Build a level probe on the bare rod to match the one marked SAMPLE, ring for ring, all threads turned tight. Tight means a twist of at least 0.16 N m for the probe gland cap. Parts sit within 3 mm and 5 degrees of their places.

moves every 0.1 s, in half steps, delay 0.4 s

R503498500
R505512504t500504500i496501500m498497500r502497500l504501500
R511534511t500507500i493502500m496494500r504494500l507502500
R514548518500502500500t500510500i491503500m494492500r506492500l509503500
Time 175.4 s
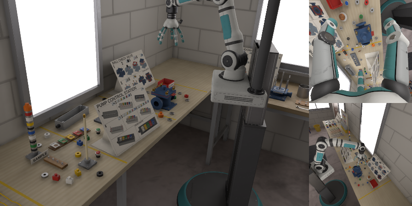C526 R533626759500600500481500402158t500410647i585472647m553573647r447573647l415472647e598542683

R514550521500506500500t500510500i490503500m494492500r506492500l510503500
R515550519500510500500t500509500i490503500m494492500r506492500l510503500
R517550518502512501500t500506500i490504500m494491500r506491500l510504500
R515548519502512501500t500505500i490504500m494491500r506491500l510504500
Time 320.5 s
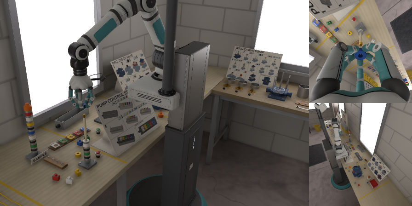C526 R425656560501600500447500415024t500480646i520493646m512516646r488516646l480493646e492545622

R506514502
R509530502499500502500
R509536502
R504530501
R502524501
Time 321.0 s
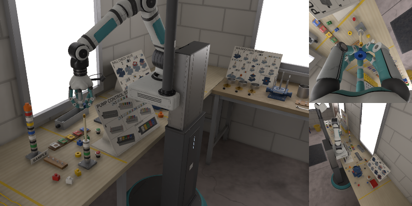C526 R425656561500600500447500415024t500480646i520493646m512516646r488516646l480493646e491546622

R502518501
R503514502
R503510502
R500506503
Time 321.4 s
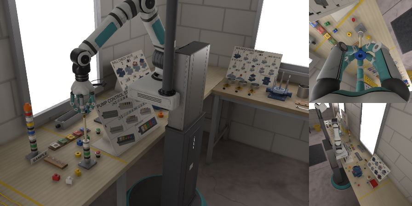C526 R426663560500600500447500415024t500480646i520493646m512516646r488516646l480493646e490547620

hold
hold
hold
hold
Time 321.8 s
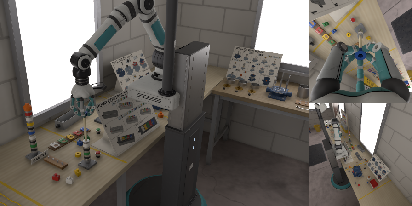C526 R426667560500600500447500415024t500480646i520493646m512516646r488516646l480493646e489548619

R502516504495500496500t500513493i481506489m487484488r514486489l519503489
R502534504491498493500t500511495i483505491m489487491r512489492l517502492
R498542506484498485500t500509496i486504493m490489492r511491493l514502493
R498542506478500480500t500508496i487503493m491490493r510492494l513501494
R498540509474500478500t500507496i488503494m492491493r509493494l512501494
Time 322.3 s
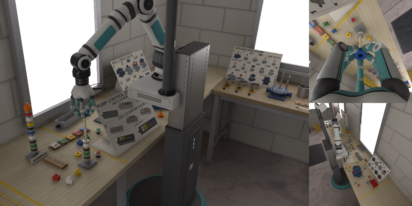C526 R426668560501600498447499415024t500480646i520493646m512516646r488516646l480493646e488548619

R498540509474500478500t500507497i489503494m492491494r508493495l510500495
R498544509474500478500t500506497r507493496l509500497
R498544509474500478500t500505498i489503495m491491494r506494497l507499498
R498544509473500476500i489504495l506499499
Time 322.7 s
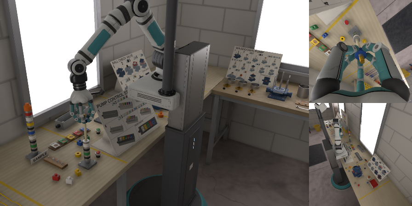C526 R426677561514598484447493415025t500480646i521493646m513517647r488517646l481494645e481551619

R498546509473500479500i489505495l505499499
R498548506478500483500i489505494r505494497l504500499
R499550504484500488500t500504498m491489493r505495497
R501552506
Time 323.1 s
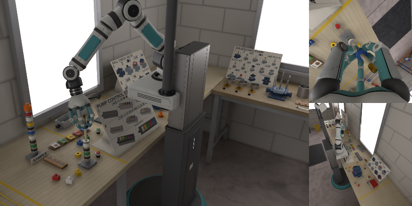C526 R425685561529589466446486417026t500480646i521492647m514519648r489517646l482493645e470558620

R501546506t500503499i491504496m493491495r504496499l503501499
R500530503t500501500i497501499m497497499r501499500l501500500
R500514503t500499500i501500500m499500500r500499500l499500500
R499504504m500500499r500500499
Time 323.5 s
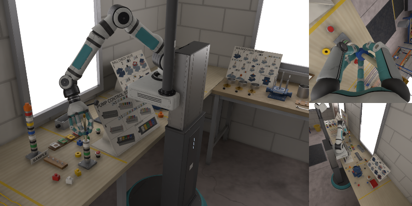C526 R425695561537582456444482419027t500480646i522492647m515520648r489517645l482493645e462566619

R499502504t500499500m500500499r499501500
R499500504t500499500i500500499m500500499r499501500l497499501
Rt500497500i502499499m500501499r498503500l495498501
Rt500493500i505498499m502504498r495506500l489497501
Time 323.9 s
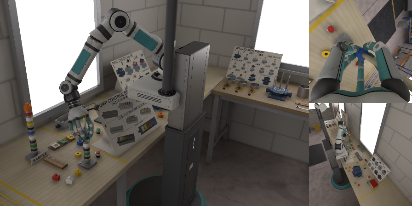C526 R425700562537582456444482419030t500479646i525492648m516521649r489518646l482493645e459569618

Rt500492501i506498499m502505498l485496502
Ri504499499m502504498r496504501l488497502
Ri501500499m500501499l495499501
Rt500498500i499501500m499499500r498501501l500501501
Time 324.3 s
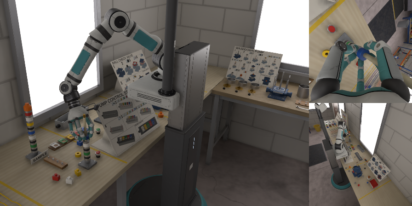C526 R425700562537582456444482419036t500476646i527491647m518524648r487520646l480492645e459569618

R500496503l501501500
R493490512506500505500
R482482527511500511500
R470472542519500518500
R458464554527500521500
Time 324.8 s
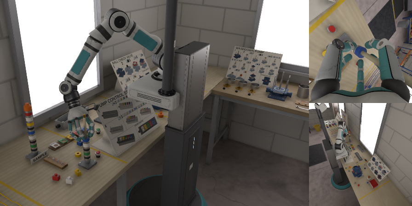C526 R424700562537582456444482419046t500469647i530490647m519526646r482524647l470490647e459569619

R456464560528502522500
R457468558528506522500
R476480537519504515500
R493492512
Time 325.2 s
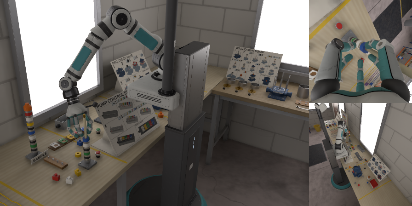C526 R419696569529589466446486417046t500469647i530490647m518525647r482524647l470490647e464563621

hold
hold
hold
hold
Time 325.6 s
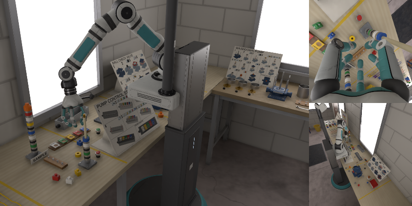C526 R411691579516597480445492417046t500469647i530490647m518525647r482524647l470490647e467559623

R504498501
hold
R504498501
hold
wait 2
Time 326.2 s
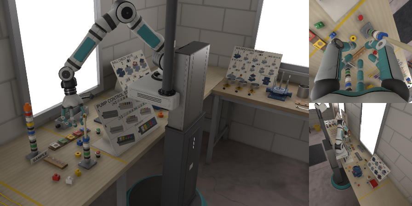C526 R411691579516597480445492417046t500469647i530490647m518525647r482524647l470490647e467559623

R490492533513504510500t500501500i499500500r501499500
R477488566524508518500t500504498i494502498m497495498r504495498l505502498
R477488581527508521500t500502500i498500500m499499500r501499500l501500500
R487492586525506520500i498501499m499498499r501498499l502500499
R495494595516506512500t500504499i495502498m497496498r503496498l505501498
R503496606506508505500t500499500i501500500m501501500r500501500l499500500
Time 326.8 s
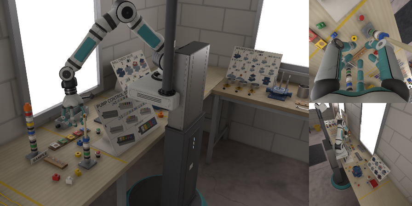C526 R409690584511598486444495417045t500469647i529491647m518525647r482524647l470490646e469557625

R515498611502510501500t500499500m501501501r499502501l499500501
R525498608500508500500t500498501l498500502
R535496605503508500500
R542498603503508500500
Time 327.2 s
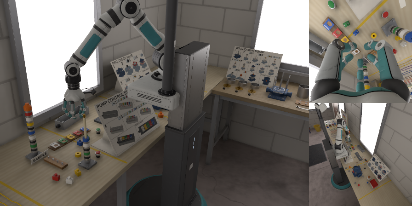C526 R406689604500600499440500420036t500473646i525492645m516522645r485520645l475491645e473552632

R550500599500508500500i500500501
R556500597500508500500
R562500593503508500500
R564502590503508500500
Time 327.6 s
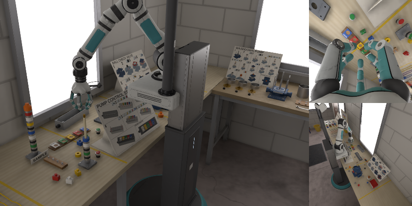C526 R411689627500600500435500424041t500471647i527491646m517524646r484523646l472491647e477548641

R565502589502508501500
R565500589501510498500
R567500590501510498500
R567500590501508498500
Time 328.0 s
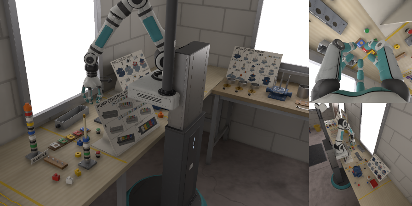C526 R423689648500600500430500428041t500471647i527491647m517524646r483523646l473491647e485544650

R568500588503508500500
R565500589503508500500
R565500589500508500500
R566500591500508500500
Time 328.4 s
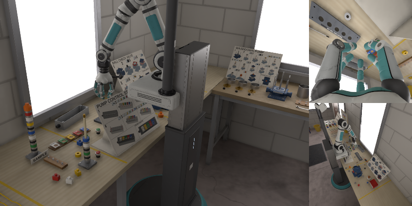C526 R438690668500600499426500433041t500471647i527491647m517524646r483523646l473491647e492541657

R566498591501508498500
R563498592503508500500t500498500i502499500m501501500r499502500l498499500
R563498592503508500500t500495500i505498500m503504500r497505500l495498500
R565496593501508498500t500492500i508497500m505507500r495507500l492497500
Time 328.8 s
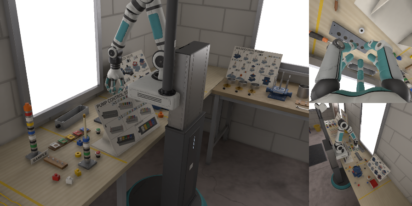C526 R452690687500600499422499438041t500471647i527491647m517524646r483523646l473491647e498540663

R563496595501508498500t500490500i510497500m506509500r493509500l490497500
R562498593501508498500t500489500i511496500m507509500r493509500l489496500
R563496592501508498500t500489500i512496500m507510500r493510500l489496500
R563496592501508498500t500489500i512496500m507510500r493510500l488496500
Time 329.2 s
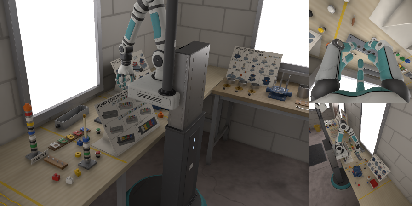C526 R465690706499600499418499443047t500468647i530490647m519525646r482526646l470490647e503540670

R562496593503508500500t500489500i512496500m507510500r493510500l488496500
R562496593501508498500t500489500i511497500m507509500r493509500l489497500
R562496593501510498500
R563500592501510498500
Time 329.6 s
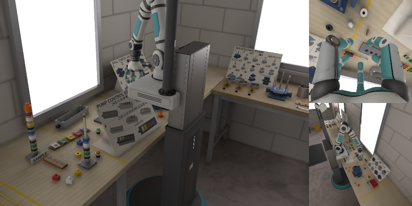C526 R479689726499600499415499448074t500455647i543486647m526536646r474536647l458486647e507542678

R564504590501508498500
R565508589501508498500
R566512584501508498500
R569518581503508500500
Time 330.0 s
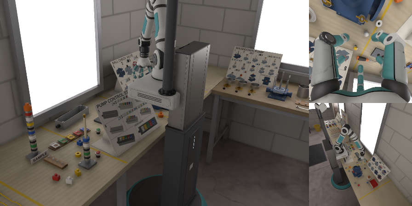C526 R493689746499600499411499454098t500443647i554483647m534546647r467546647l446483647e511546689

R570528577503508500500
R570536572501508498500
R572548564501508498500
R572558554501508498500
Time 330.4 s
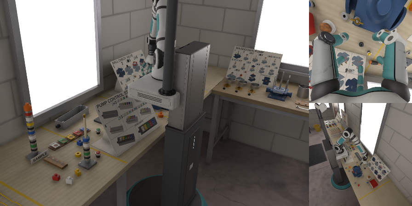C526 R507691765500600499409499459099t500442647i555482647m534547646r466547647l445482647e516553701

R568570540503508500500
R562576525503508500500
R549570512
R534556501
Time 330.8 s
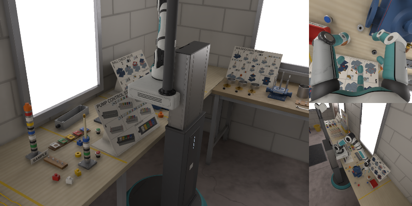C526 R523701781500600499406500465099t500442647i555482647m534547646r466547647l445482647e523564714

R517530498
hold
hold
R500498497
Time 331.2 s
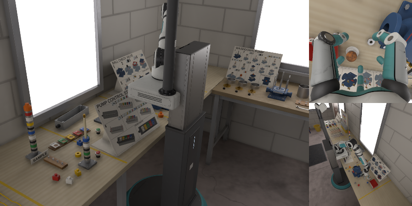C526 R535716786500600500405500468099t500442647i555482647m534547646r466547647l445482647e529576722

hold
hold
R498498496
R496498495
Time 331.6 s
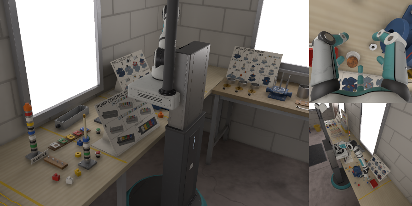C526 R536719786500600500405500468099t500442647i555482647m534547646r466547647l445482647e529576723

hold
hold
hold
R495516494
R490534490
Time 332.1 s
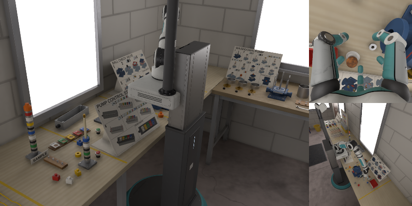C526 R536719786500600500405500468099t500442647i555482647m534547646r466547647l445482647e529576723

R487548487
R487550487
R488548483
R491540485
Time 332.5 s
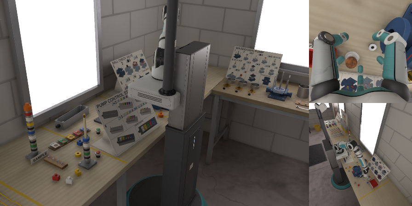C526 R535723785500600500405500468099t500442647i555482647m534547646r466547647l445482647e529578724

R495532491
R499524494
R500512497
hold
